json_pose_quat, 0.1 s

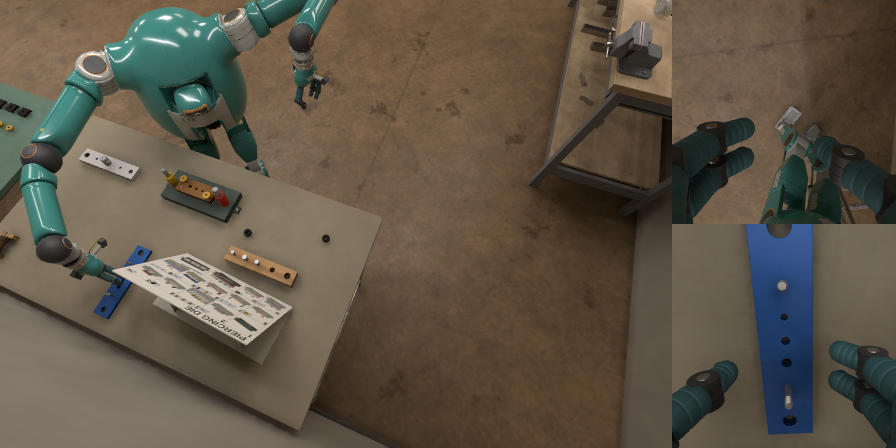R 593 -425 927, 1 -1 -100, 70 72 0, 64, tips 0 -42 146, 12 40 147, -12 40 147. L 291 371 1068, 0 0 -100, 59 -81 0, 41, tips 0 30 146, 12 -29 147, -12 -29 147. Base. Camera 1140 157 1983, -38 13 -92, 37 93 -2
{"right": {"position": [0.593, -0.425, 0.927], "rotation": [0.006, 0.375, 0.927, -0.002], "gripper": 0.064, "thumb": [0.000, -0.042, 0.146], "index": [0.012, 0.040, 0.147], "middle": [-0.012, 0.040, 0.147]}, "left": {"position": [0.291, 0.371, 1.068], "rotation": [0.001, 0.951, 0.309, -0.001], "gripper": 0.041, "thumb": [0.000, 0.030, 0.146], "index": [0.012, -0.029, 0.147], "middle": [-0.012, -0.029, 0.147]}, "base": [0.000, 0.000, 0.000]}

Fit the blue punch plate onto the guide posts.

{"right": {"position": [0.593, -0.425, 0.918], "gripper": 0.065}, "left": {"position": [0.291, 0.370, 1.068]}}
